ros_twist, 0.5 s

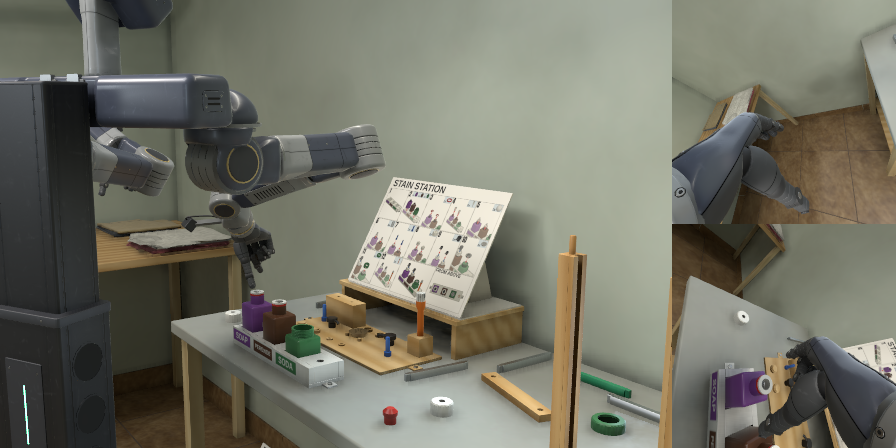R 449 -30 166, 17 -20 -96, 91 40 8, 71, tips 15 -13 123, 16 103 125, 6 44 75, -10 40 66, -22 39 60. L 543 458 328, 0 0 -100, -100 0 0, 96, tips 15 12 123, 21 -106 124, 4 -106 125, -13 -107 122, -28 -104 102. Base. Camera -936 -930 564, 88 44 -17, 45 -89 0

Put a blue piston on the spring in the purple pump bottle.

right_twist: {linear: {x: -0.013, y: 0.044, z: 0.054}, angular: {x: 0.04, y: 0.12, z: 0.12}}
right_gripper: {position: 0.071}
right_thumb: {thumb_x: 0.000, thumb_y: 0.000, thumb_z: 0.000}
right_index: {index_x: 0.000, index_y: 0.000, index_z: 0.000}
right_middle: {middle_x: 0.000, middle_y: 0.000, middle_z: 0.000}
right_ring: {ring_x: 0.000, ring_y: 0.000, ring_z: 0.000}
right_little: {little_x: 0.000, little_y: 0.000, little_z: 0.000}
left_twist: {linear: {x: 0.000, y: 0.000, z: 0.000}, angular: {x: 0.00, y: 0.00, z: 0.00}}
left_gripper: {position: 0.096}
left_thumb: {thumb_x: 0.000, thumb_y: 0.000, thumb_z: 0.000}
left_index: {index_x: 0.000, index_y: 0.000, index_z: 0.000}
left_middle: {middle_x: 0.000, middle_y: 0.000, middle_z: 0.000}
left_ring: {ring_x: 0.000, ring_y: 0.000, ring_z: 0.000}
left_little: {little_x: 0.000, little_y: 0.000, little_z: 0.000}
cmd_vel: {linear: {x: 0.000, y: 0.000}, angular: {z: 0.000}}
